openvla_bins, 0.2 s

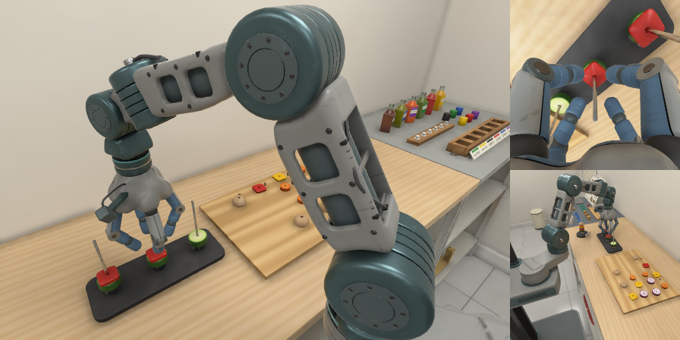R -207 132 581, 0 86 52, -59 -42 69, 45, tips 0 -32 158, 31 0 157, 0 32 158, -32 0 158. Base. Camera 516, -1 -86 -52

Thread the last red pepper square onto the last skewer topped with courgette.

129 101 113 128 128 128 71 128 128 128 128 128 128 128 128 128 128 128 128 128 128 128
